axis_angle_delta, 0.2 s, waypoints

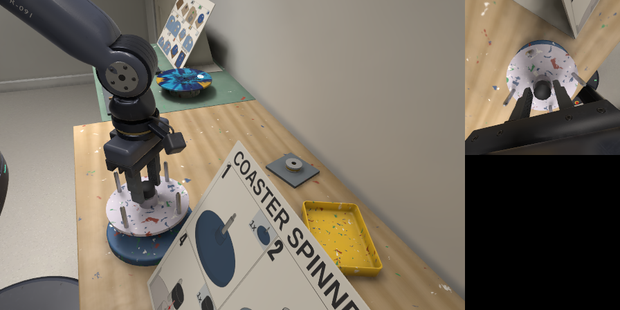R 443 -139 114, 0 0 -100, -70 -71 0, 41. Base. Camera 408 -563 496, 34 72 -60, 92 -39 6

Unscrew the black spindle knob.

position: 0.1 0.0 0.1; gripper: 1.9
base: 0.0 0.0 0.0
